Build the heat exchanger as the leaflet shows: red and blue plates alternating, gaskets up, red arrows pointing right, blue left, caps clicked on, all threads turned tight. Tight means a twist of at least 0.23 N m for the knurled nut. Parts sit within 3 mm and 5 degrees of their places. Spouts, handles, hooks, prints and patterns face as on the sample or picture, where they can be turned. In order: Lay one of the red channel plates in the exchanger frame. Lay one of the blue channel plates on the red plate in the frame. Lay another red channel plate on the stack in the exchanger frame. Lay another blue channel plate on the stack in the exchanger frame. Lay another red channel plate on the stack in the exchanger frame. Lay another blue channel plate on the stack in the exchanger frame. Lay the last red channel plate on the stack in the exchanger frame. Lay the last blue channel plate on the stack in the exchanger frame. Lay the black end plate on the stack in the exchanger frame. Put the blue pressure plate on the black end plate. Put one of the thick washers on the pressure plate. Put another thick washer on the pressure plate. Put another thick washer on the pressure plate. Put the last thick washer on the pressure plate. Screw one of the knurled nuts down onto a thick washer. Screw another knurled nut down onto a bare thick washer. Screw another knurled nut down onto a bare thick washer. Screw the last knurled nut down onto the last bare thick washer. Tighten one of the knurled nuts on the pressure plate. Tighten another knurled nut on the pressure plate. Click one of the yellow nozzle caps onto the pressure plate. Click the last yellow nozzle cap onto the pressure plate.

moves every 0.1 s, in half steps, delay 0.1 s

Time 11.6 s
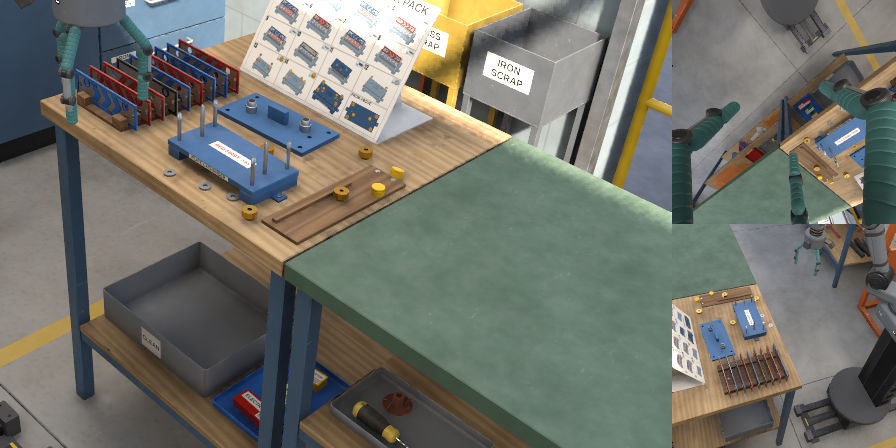C534 R424666568500600500427500569128e369573572

hold
B504500500
B514500500
B528500500
B542501500
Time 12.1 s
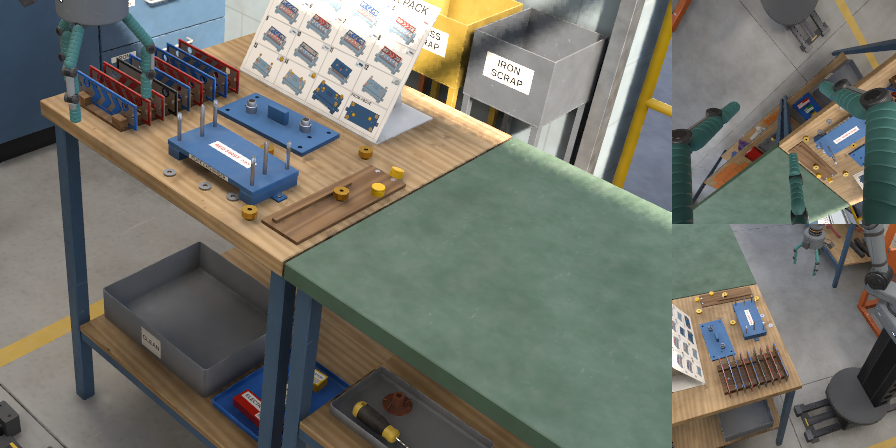C534 R426666570501600501427500569128e371573574

B552501500
B557500500
B560500500
B559501500
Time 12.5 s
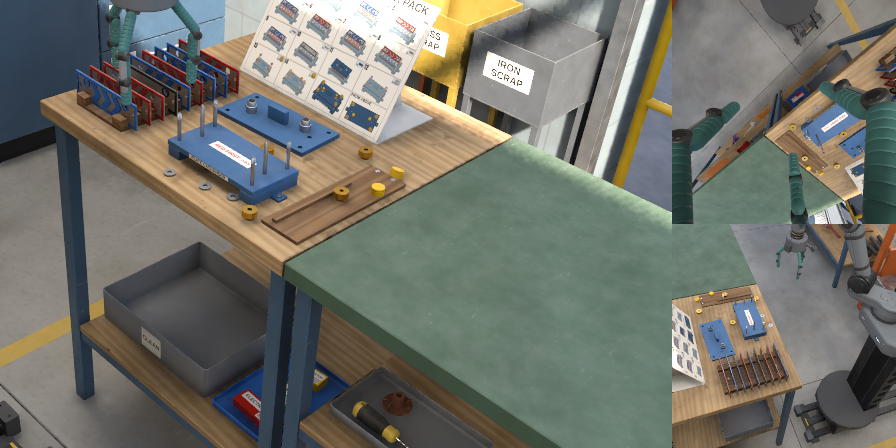C534 R440666586500600500427500569128e385573590

B555501500
B547500500
B536500500
B521500500
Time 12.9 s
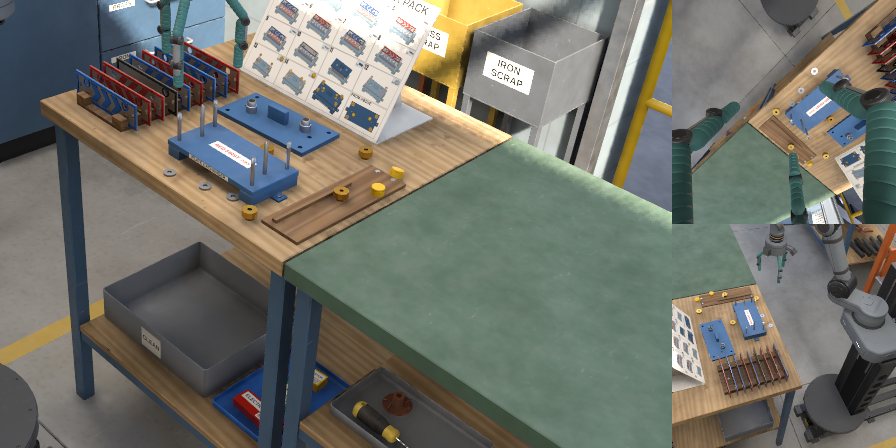C534 R459667605500600500427500569128e402573608

hold
hold
hold
hold
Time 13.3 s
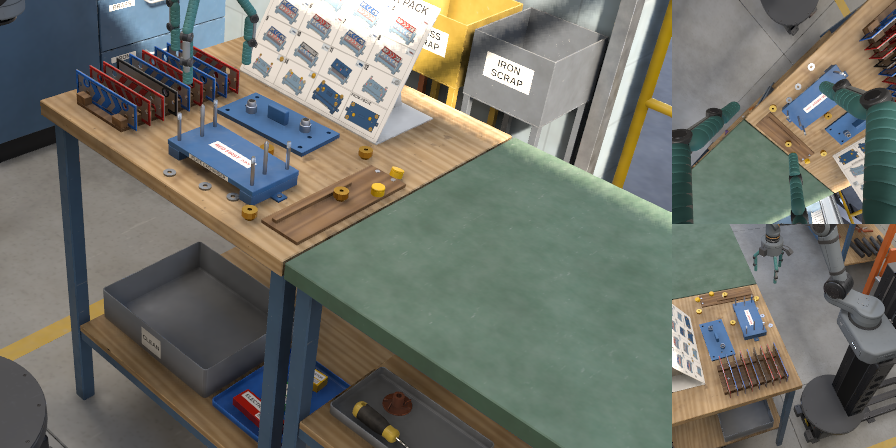C534 R460666607500600500427500569128e406573612

hold
hold
hold
hold
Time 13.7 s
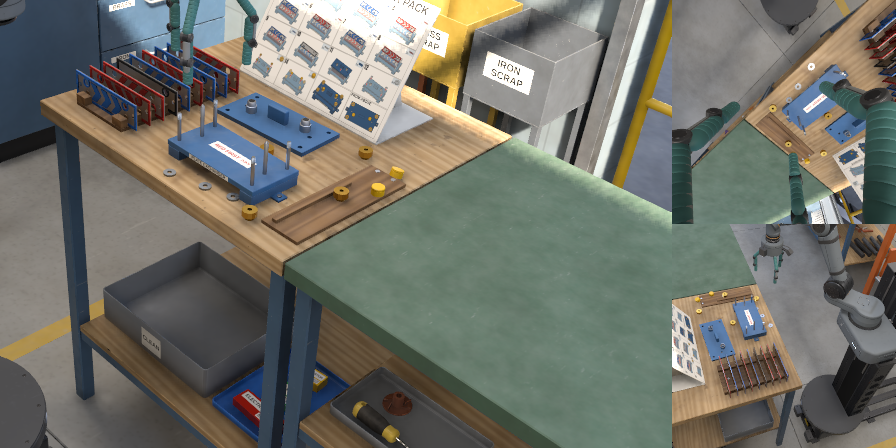C534 R461667607500600500427500569128e405573611

hold
hold
R495506511500494500500
R484512525500486500460
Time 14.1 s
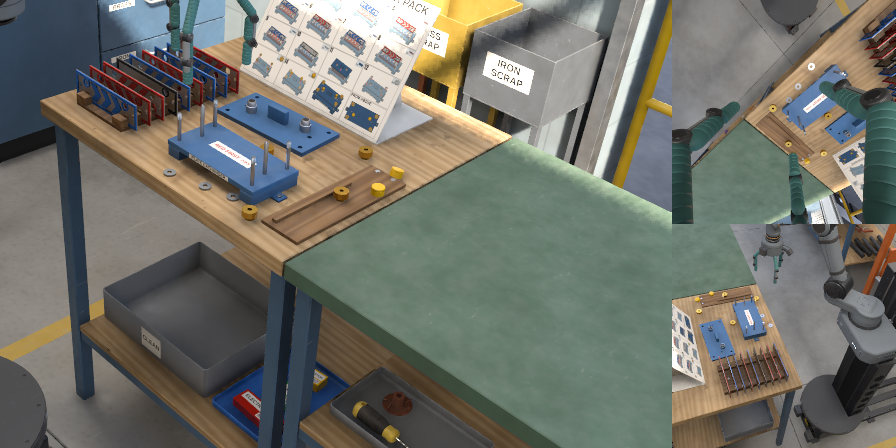C534 R461667607500600500427500569128e406573611

R472522546500476500460
R461534566500466500460
R452542582500456500460
R445548592500448500460
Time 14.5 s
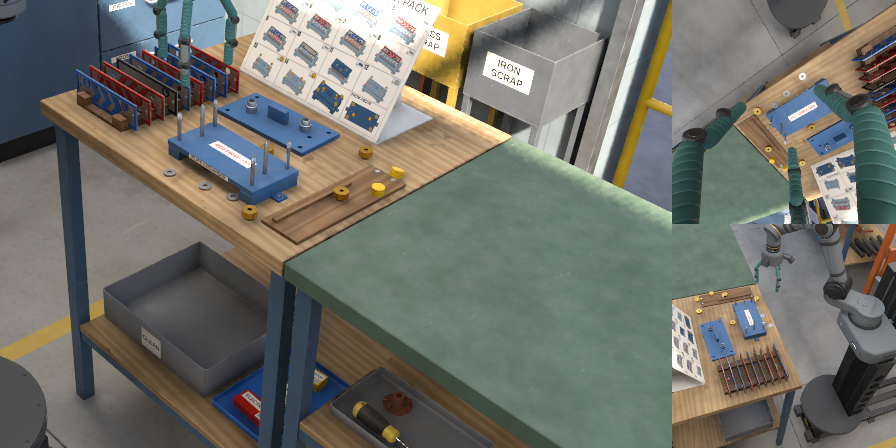C534 R453673619500600500414500551109e402572616

R441550597500446500460
R441550597500446500460
R441548597500448500460
R441550597499448502460
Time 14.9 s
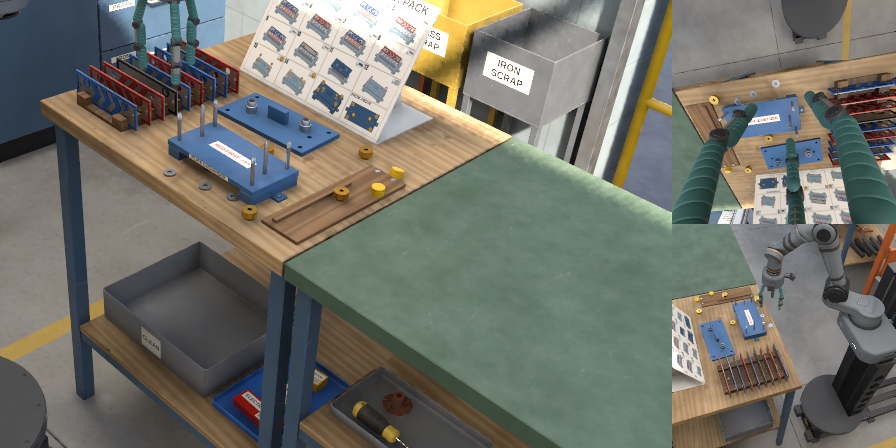C534 R441684639501600500401501512080e399571627

R442550595501446502460
R444550596502446501460
R442550595502448501500
R442550595502448501500
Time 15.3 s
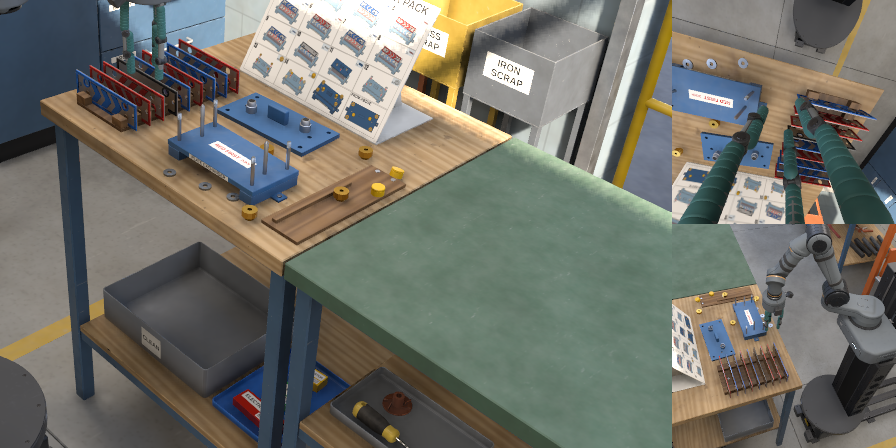C534 R428695661501600500404500471045e399573642

R444550596502448501500
R446548590502450501500
R454542576500458500500
R463534560500466500500
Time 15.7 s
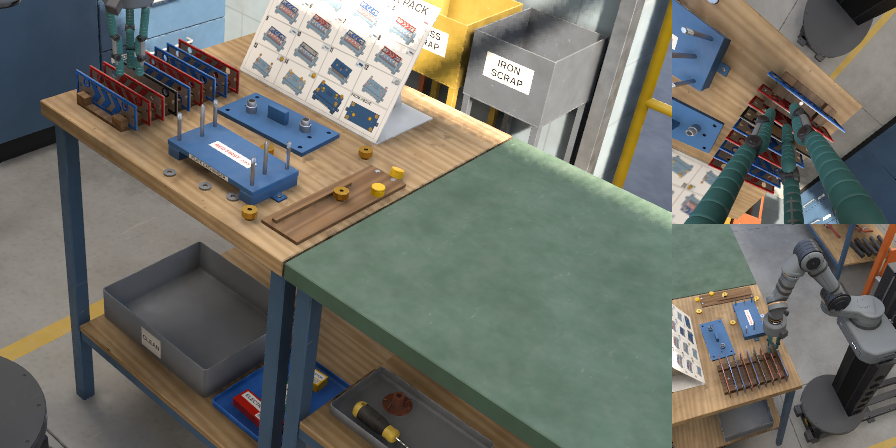C534 R415706680500600499422500437027e399578661

R478522537502480501500
R490512518502490501500
R498504506
R499502502
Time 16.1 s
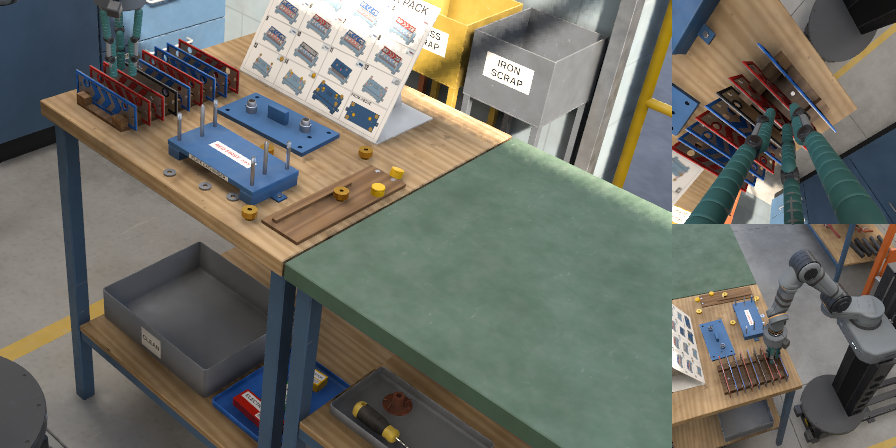C534 R411711688500600499432500427027e398582671

hold
hold
hold
R497506497
R495514496
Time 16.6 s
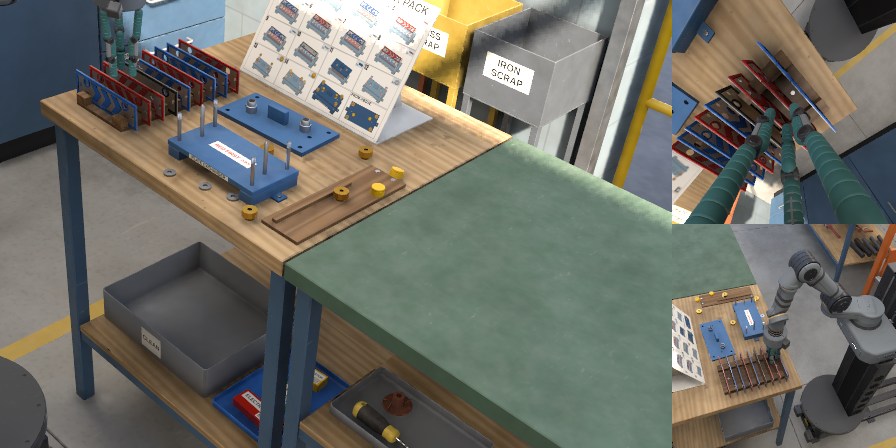C534 R411711688500600500431500427027e398583671

R493526496
R492532498
R494530498
R498522499
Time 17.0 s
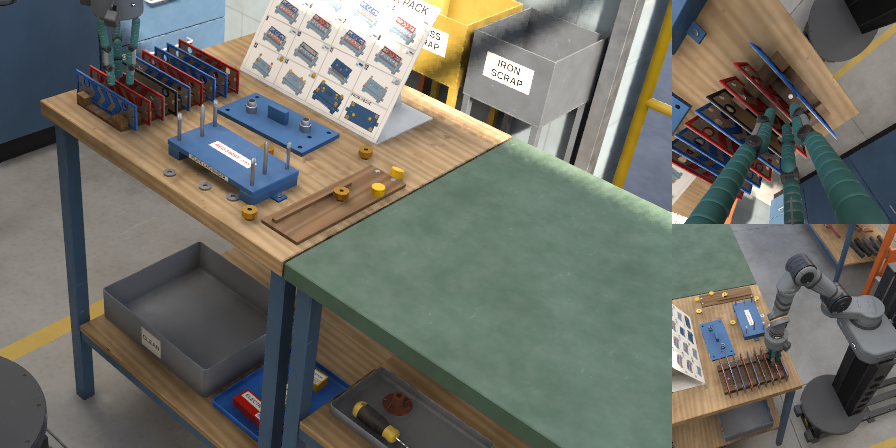C534 R410716687500600500431500427027e400586674

R500512500
R502504501502500501500
hold
R501500498500500500473
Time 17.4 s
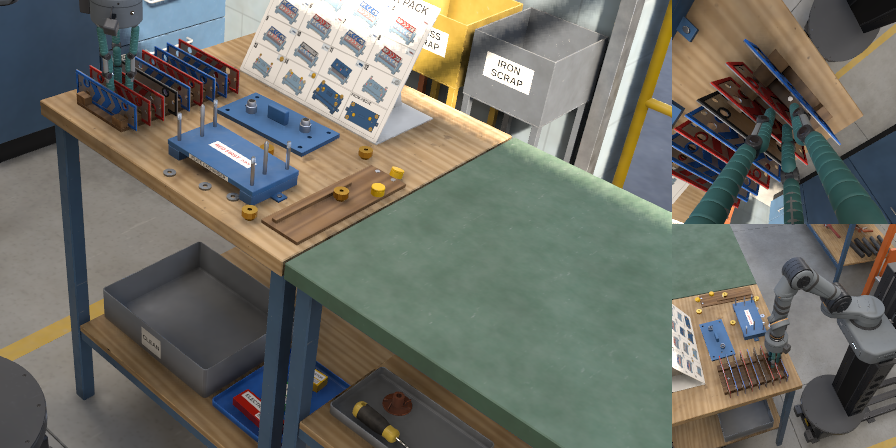C534 R409719687500600500431500427027e402589676

hold
hold
hold
hold
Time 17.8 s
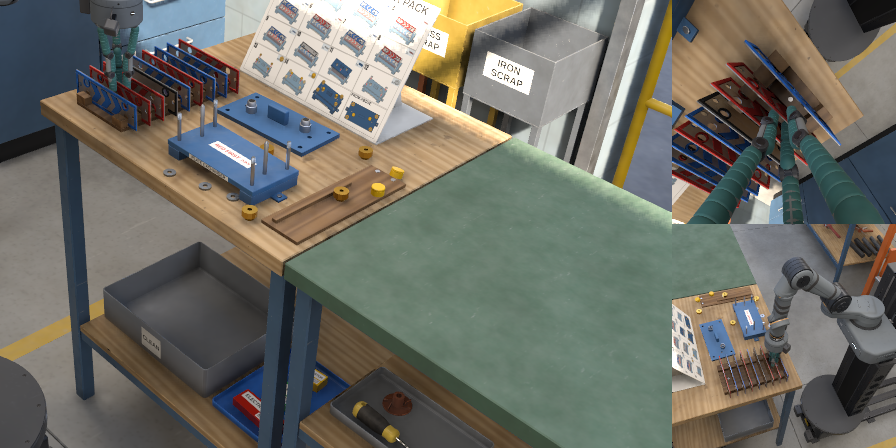C534 R410719687500600500431500427012e402589676

hold
hold
hold
hold
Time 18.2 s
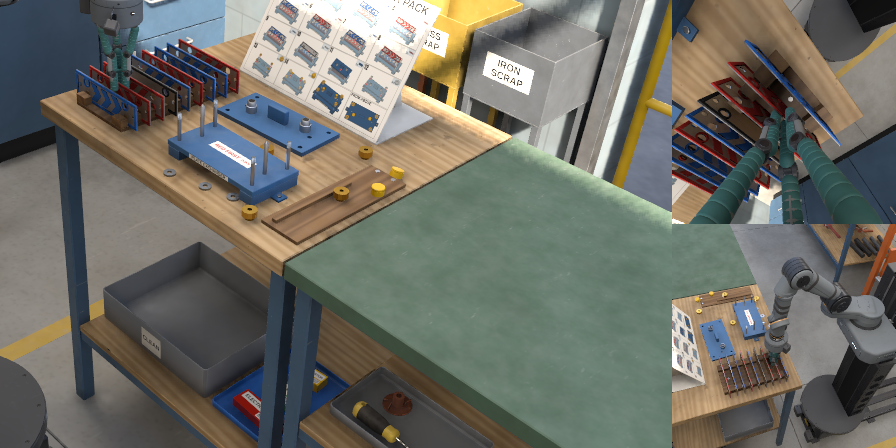C534 R410719687500600500431500427009e402589676

hold
R500488500
R500474500
R501454498
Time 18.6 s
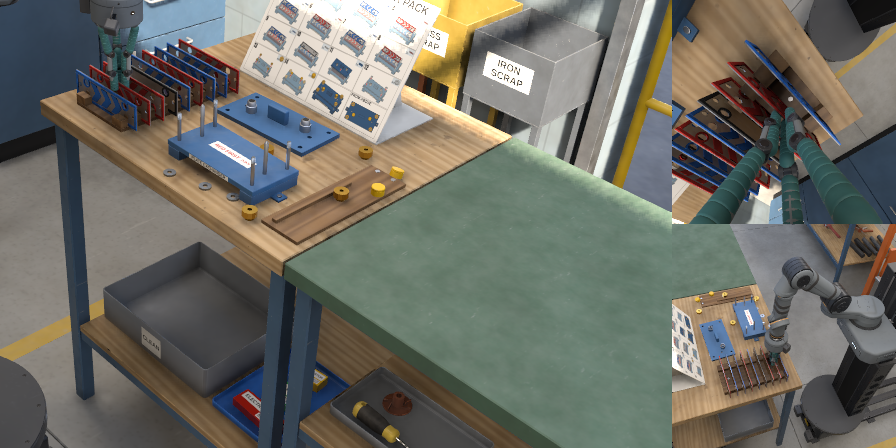C534 R410719687500600500431500427009e401588676

R506438495499504502500
R522432484501514502500
R541438468503526505500
R565456451504542507500
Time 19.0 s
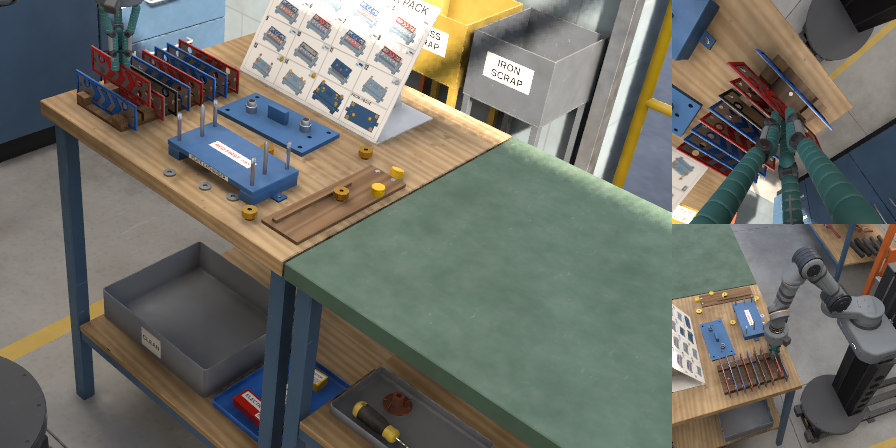C534 R411708686500600500429500429009e397579666

R582470435505554510500
R593478426505562512500
R596482423505564512500
R596484423502564513500
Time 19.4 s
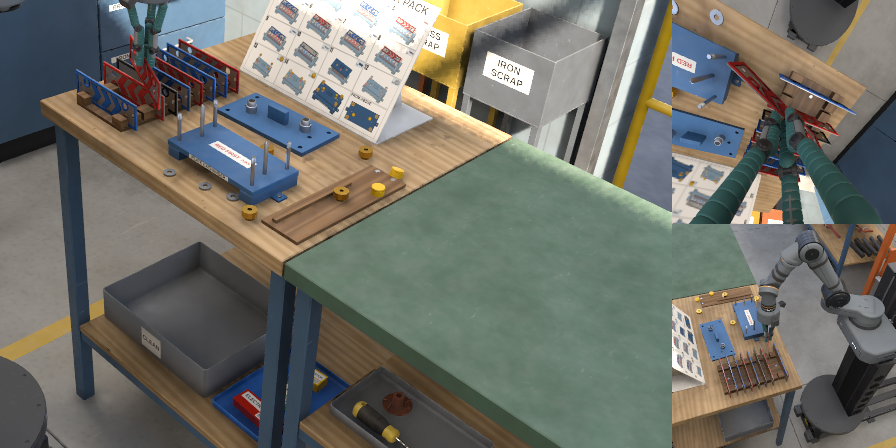C534 R425699675494600505410496457009e405577649

R596482423502564513500
R598482423500564515500
R596484423499564516500
R591490427499564516500
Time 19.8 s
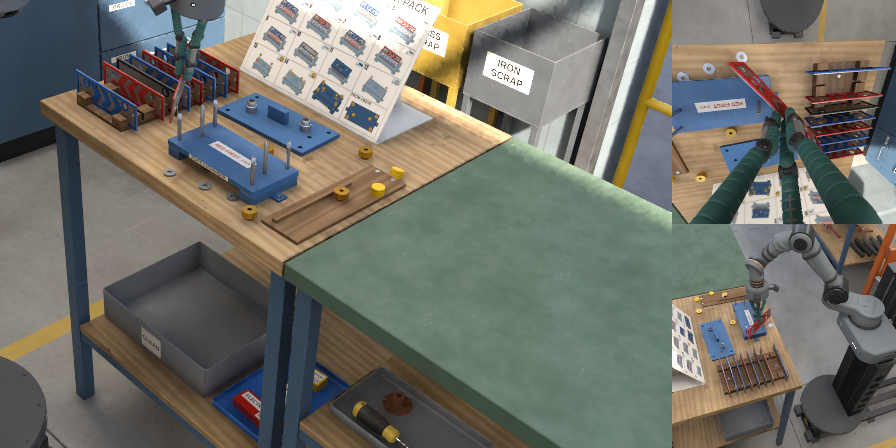C534 R450694656485598512402484510009e418583635

R582496435497562516500
R566506449495554515500
R546516464497544511500
R526518483498530508500
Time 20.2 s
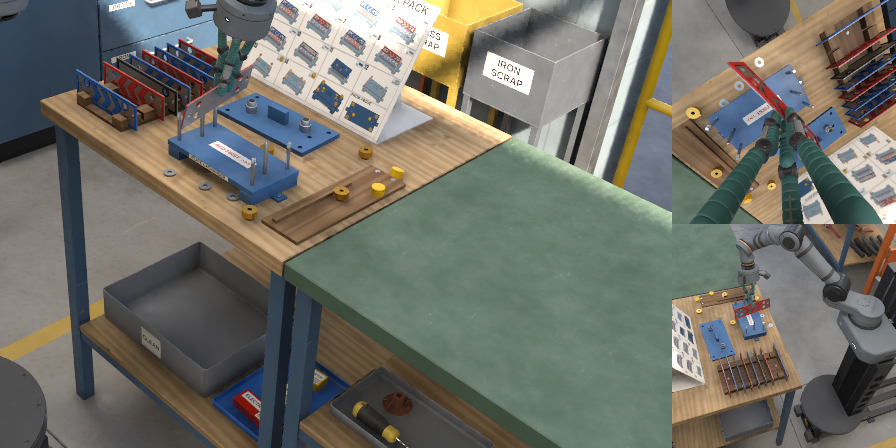C534 R467693641478596519420472553009e432595623

R509516497499518504500
hold
R498502501500502500500
hold
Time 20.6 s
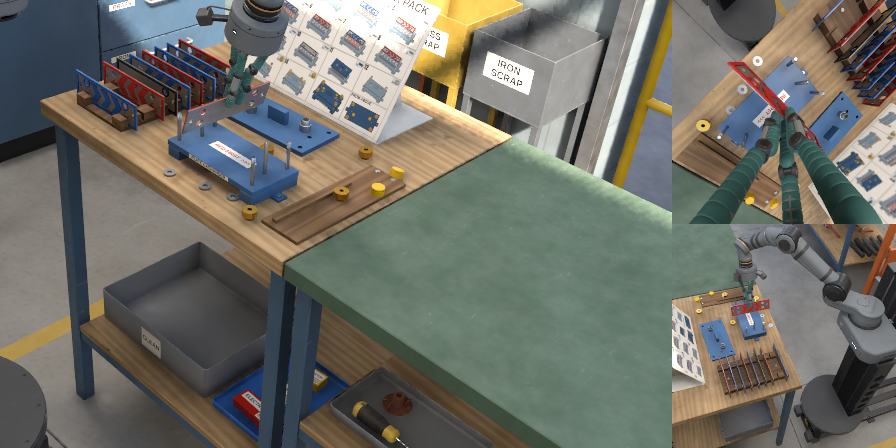C534 R471696639477595521431469565009e435600621

hold
hold
R500504500
R500518500e500520500
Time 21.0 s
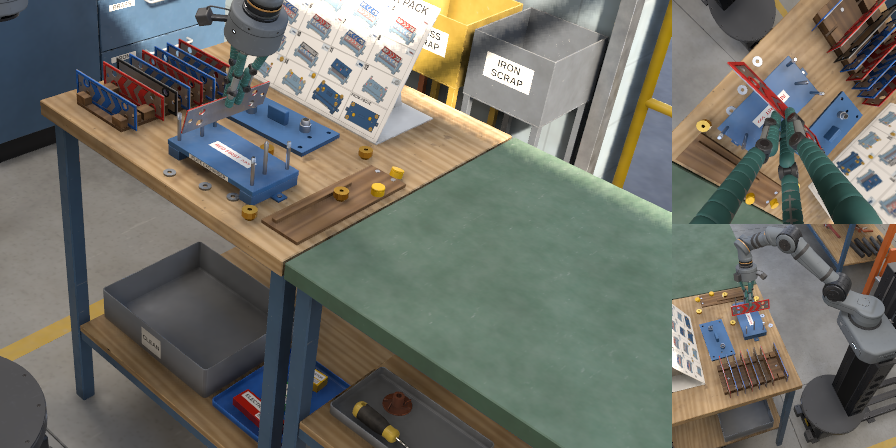C534 R471696639478595521431469565009e435600621

R500534500e500538500
R500544500e500546500
R502546501e501544498
R500540500e500542500
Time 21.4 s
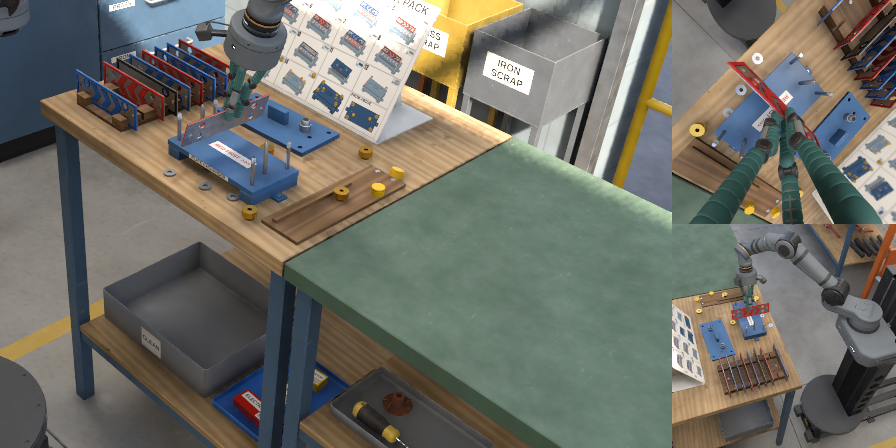C534 R471705639478595521431469565009e435607621

R500526500e498530499
hold
hold
hold
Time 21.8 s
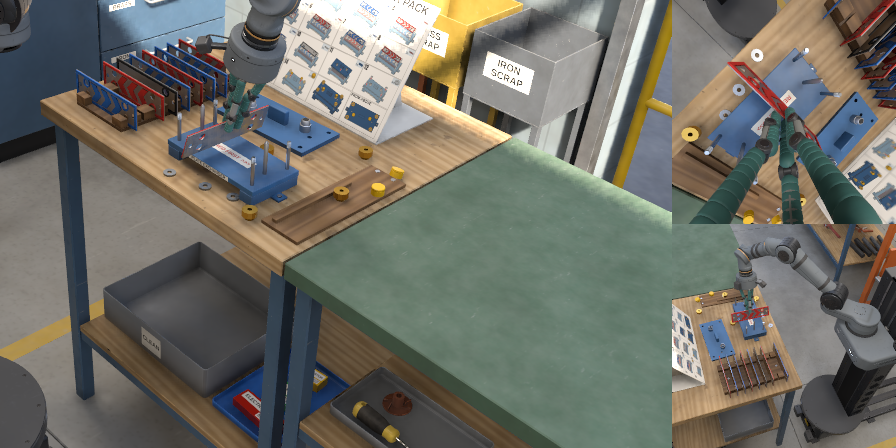C534 R471709639478595521431469565009e435613621

hold
R498514499
R498524499500498500500
R500520500
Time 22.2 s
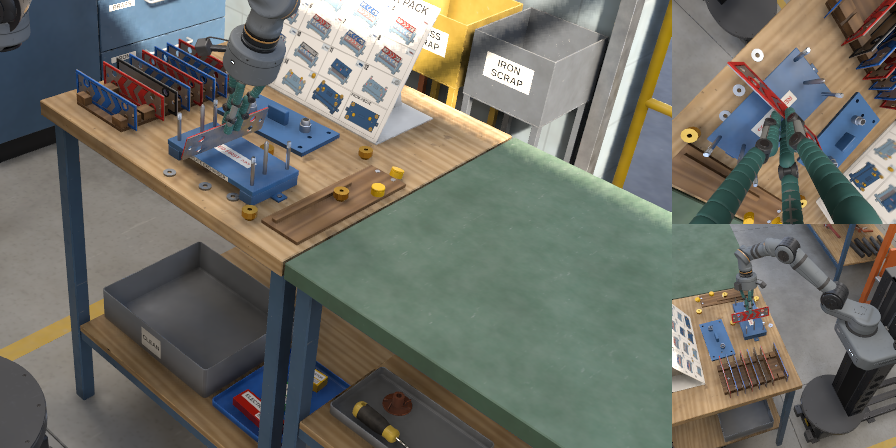C534 R471711639477595521431469565009e435613621

R502512501500500500521
R500506500
hold
hold
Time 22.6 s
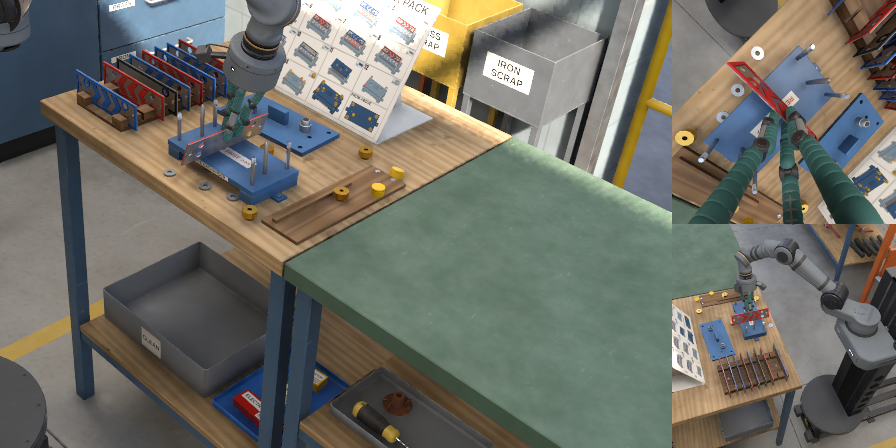C534 R471713639477595521430469565014e436615621

hold
hold
R500502500498500499500
R498512501492500491500
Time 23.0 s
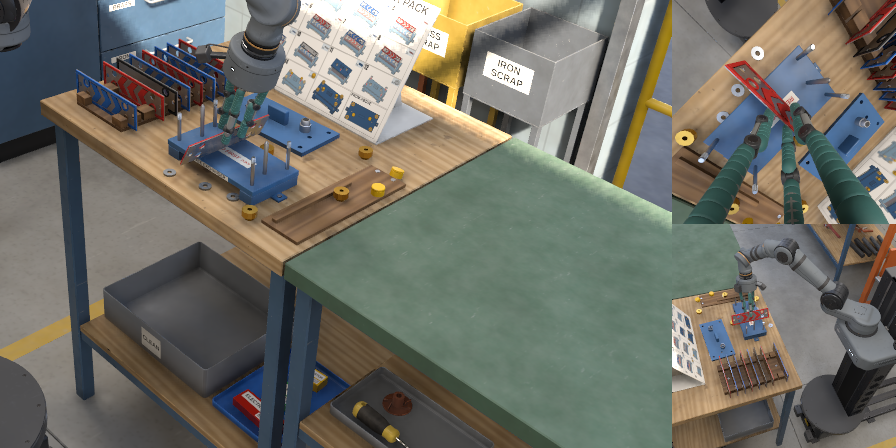C534 R471714639477595521430469565030e436615621

R497524503484500483500
R494526505481500480500
R494526505480500482500
R497526503480500482500
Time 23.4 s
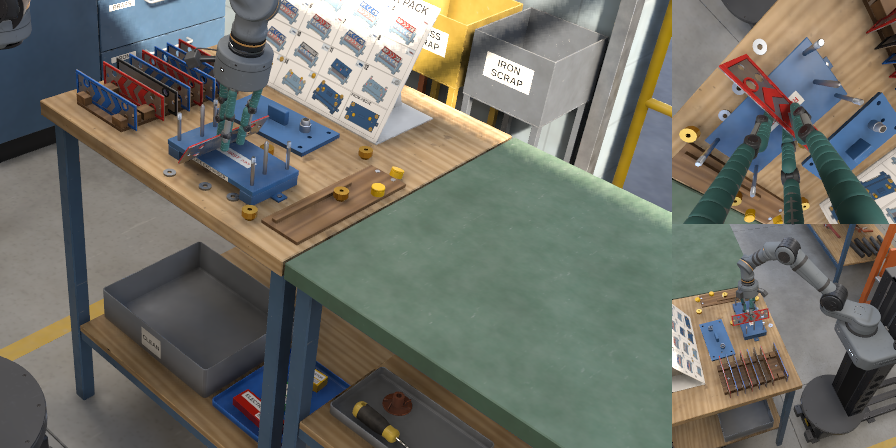C534 R470719640489599510428485568030e433610626

R499524502482498482511
R506518495489498488500
R509510492495500496520
R514502488
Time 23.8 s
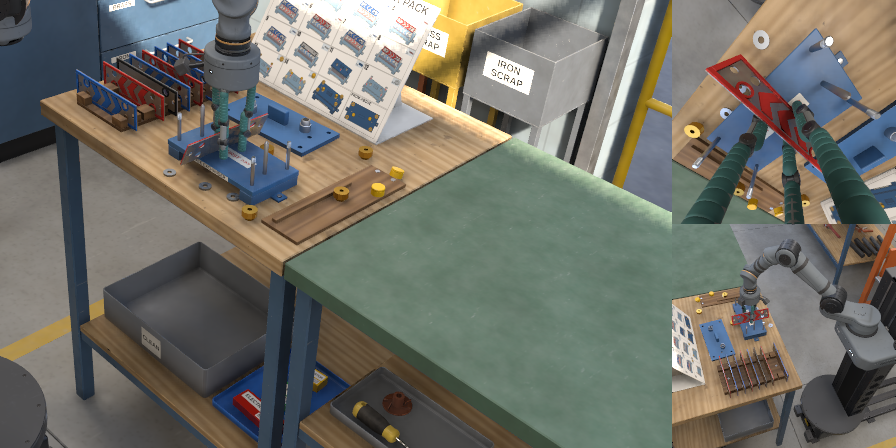C534 R470722640500600500427499568042e430607633

R512502487500500500519
R512502487
R512502487500500500520
R512502489
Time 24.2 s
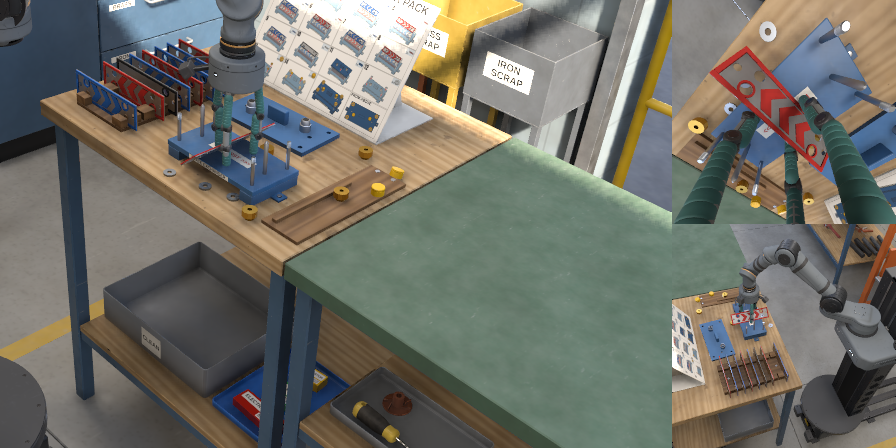C534 R473723637500600500427500568068e431608631

R509504490500500500512
R506502493
hold
hold
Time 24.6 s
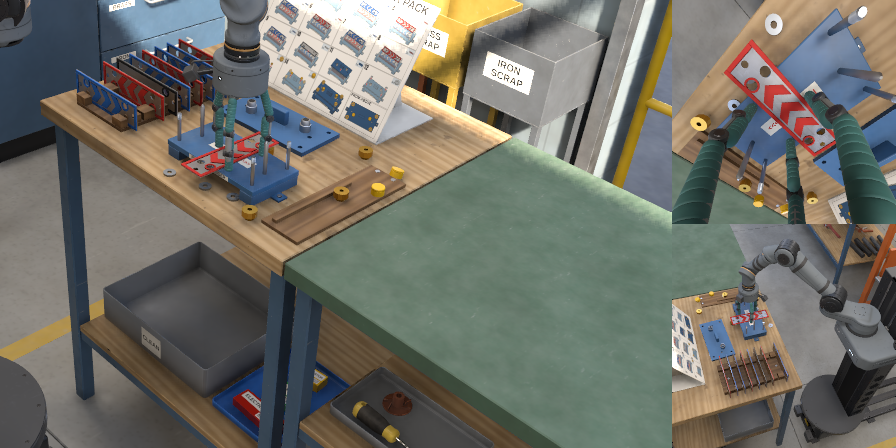C534 R475723635500600500427500568084e432610630

R500500500500500500486
hold
hold
hold
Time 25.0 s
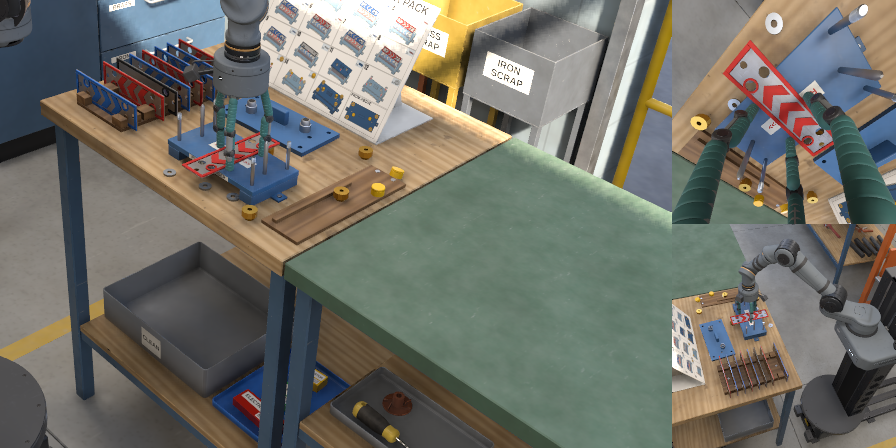C534 R475723635500600500427500568080e432610630

hold
hold
hold
hold
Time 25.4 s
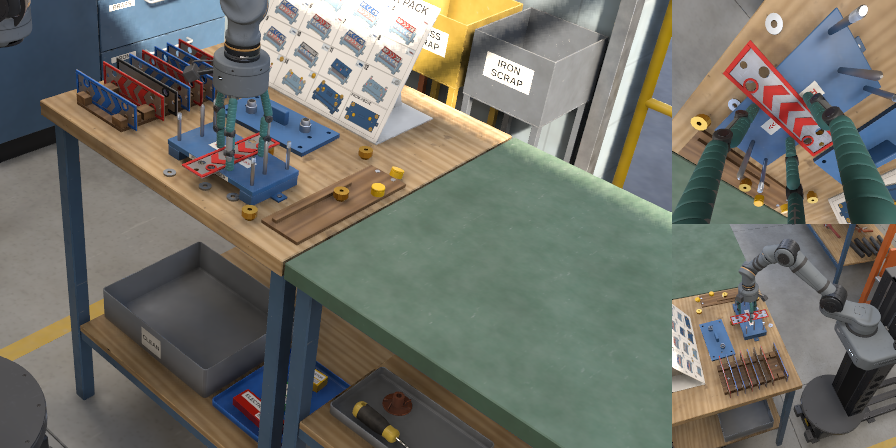C534 R475723635500600500427500568078e432610630

R500490500500498500500
R500478500500494500500
R499464502500482500500
R501454502500468500500
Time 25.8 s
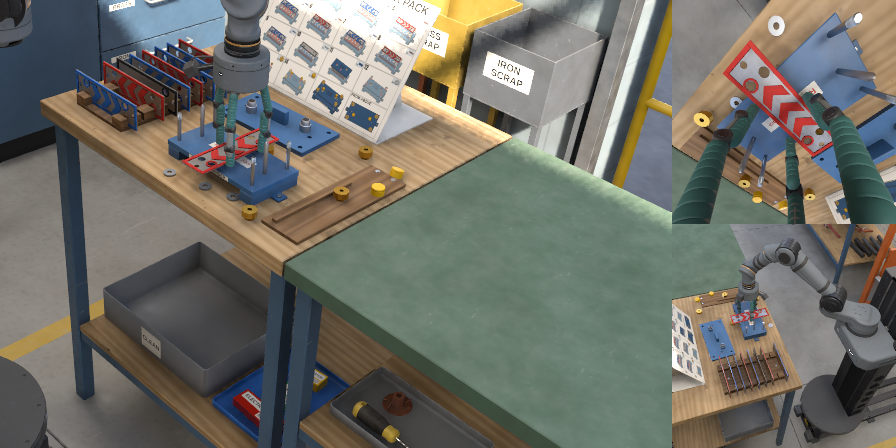C534 R474721635500600500425500566078e431608630

R501452504500450500500
R500456508499434502500
R500464508499424502500
R499472510500422500500
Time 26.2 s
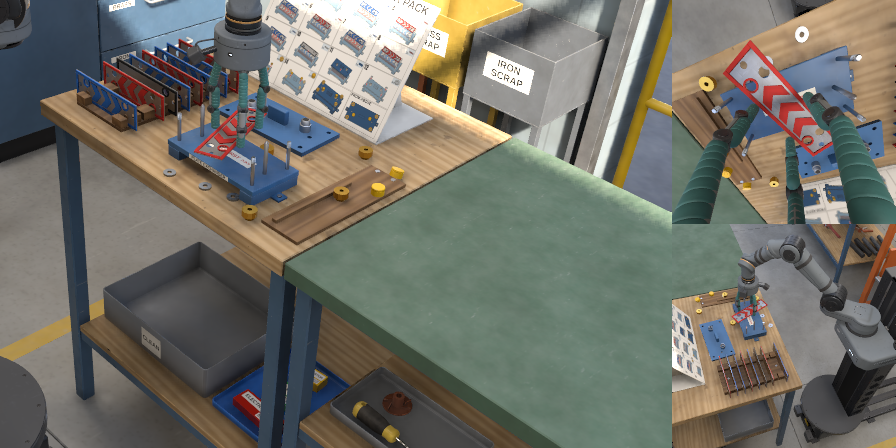C534 R474710637500600500404500528078e427603629

R499476510500420500500
R497476510500420500500
R500478508500420500500
R500484508500424500500
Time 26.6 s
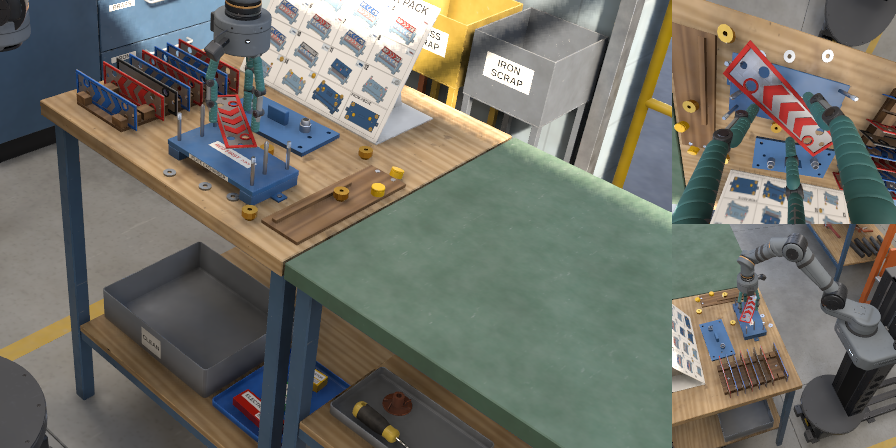C534 R474704639500600500405500467078e425601629

R498494508499436502500
R498502506500452500500
R501506502500470500500
R500508500500486500500
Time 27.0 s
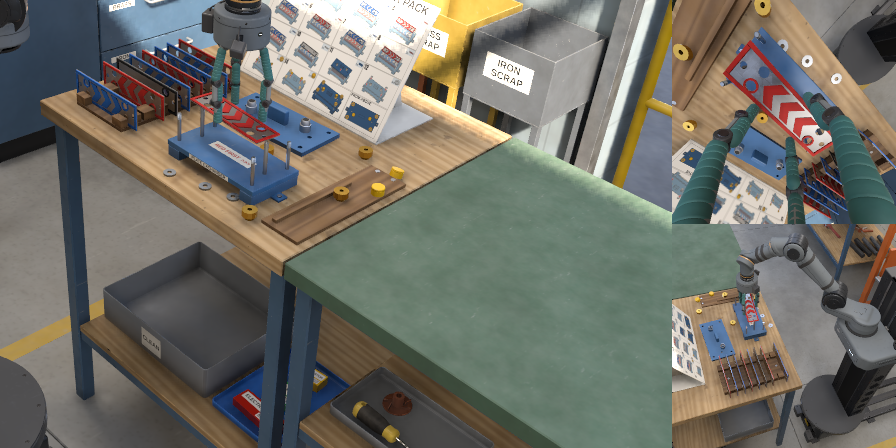C534 R474703640501600500428500430078e424600629

R500506500500494500500
hold
hold
hold
hold
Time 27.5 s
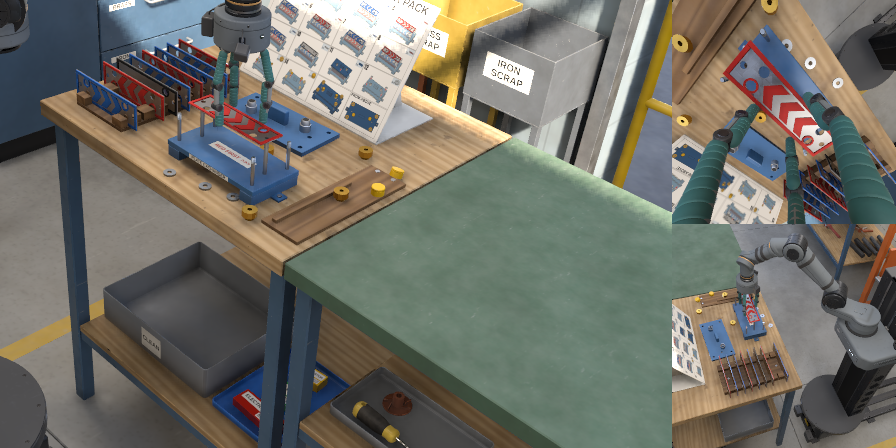C534 R474704640500600500432500427078e425601629

R498502501
R498506501
R499514502
R499524502
R499540502
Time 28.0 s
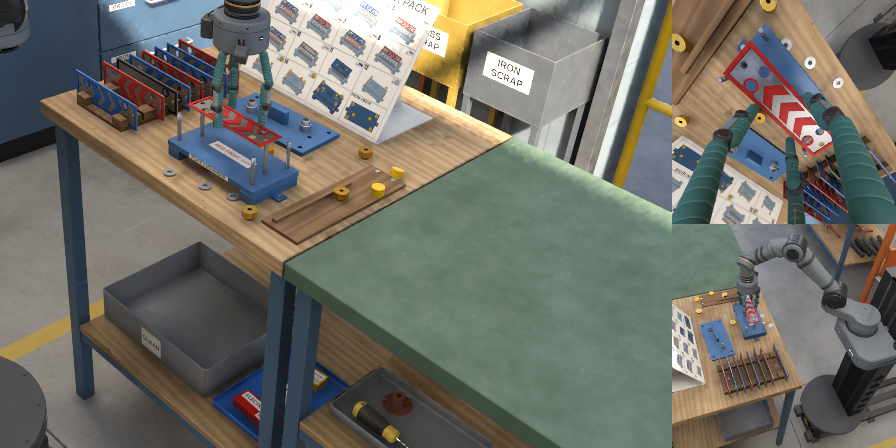C534 R473705640500600500431500427078e425601629

R500556500
R498562499
R498558499
R499538502
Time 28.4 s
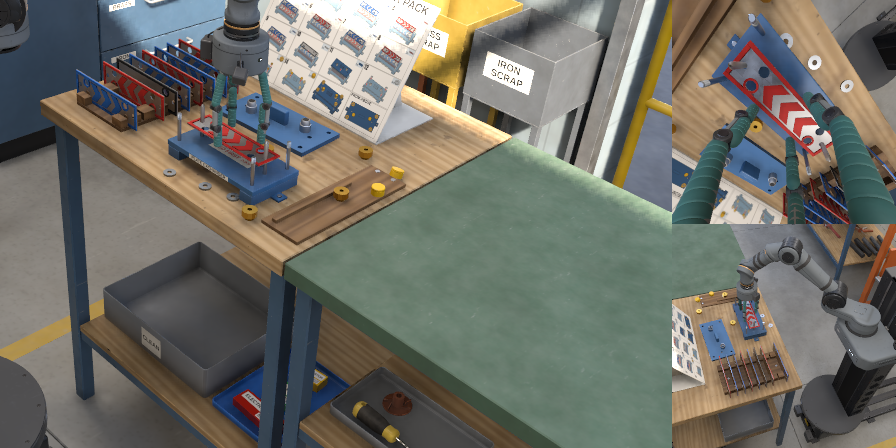C534 R473717640500600500431500427078e429607630

R499520502500500500511
R498508499
hold
R500500500502500501500
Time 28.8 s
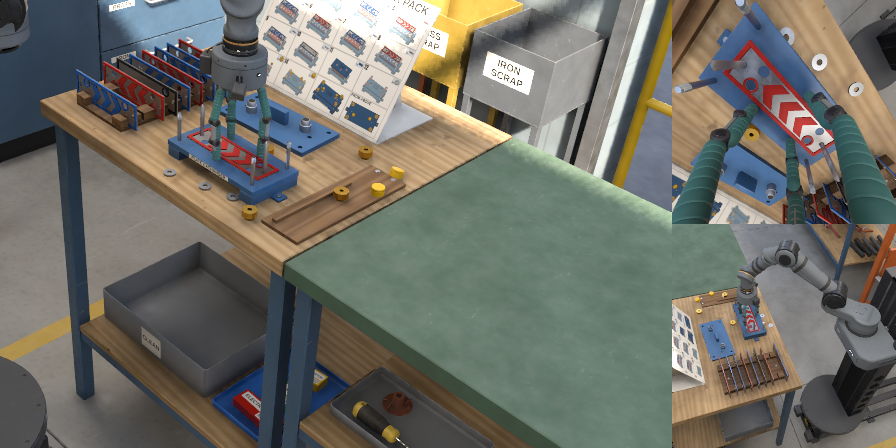C534 R473723641500600499432500427082e431610631

hold
hold
hold
R500488500
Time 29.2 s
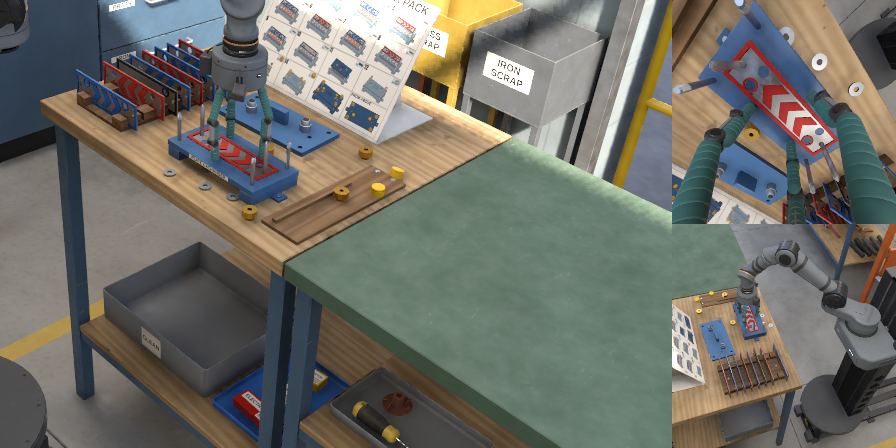C534 R473723641500600500432500427089e431610630

R500474500
R500454500
R498436501
R488428507
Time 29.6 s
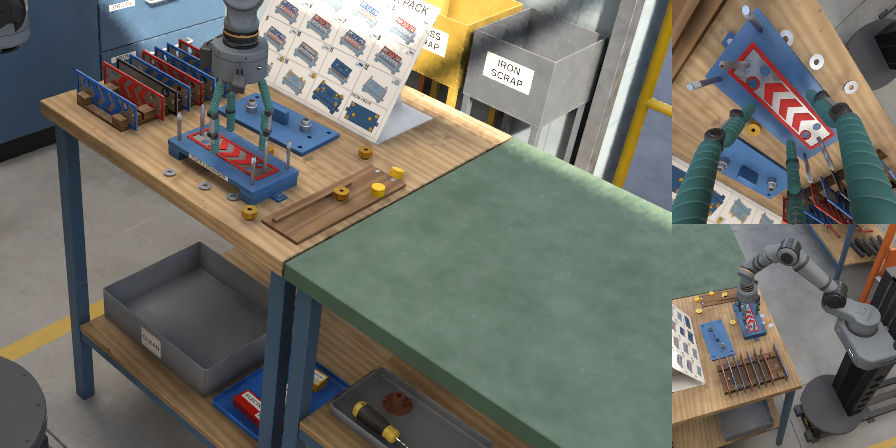C534 R473717641500600500431500427089e429607630

R472432517
R448450533
R426470545499500502460
R408486556499498502460
